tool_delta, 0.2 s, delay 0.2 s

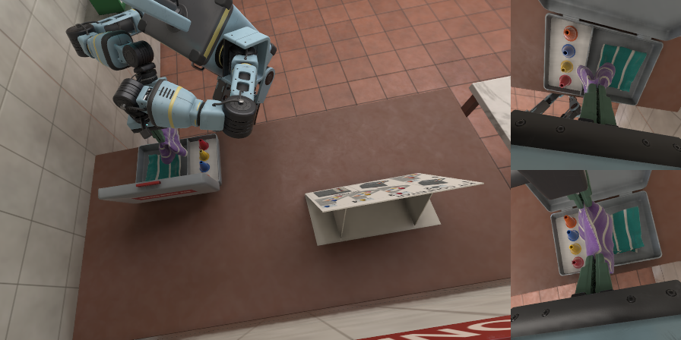R -431 770 611, 7 86 -51, -99 0 -12, 3. L -418 772 509, 0 100 -6, -99 0 -11, 2. Base. Camera 1816, -10 90 43, 99 11 0

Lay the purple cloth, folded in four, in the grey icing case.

R524520525500500500497 L532518511500500499498 B500500500
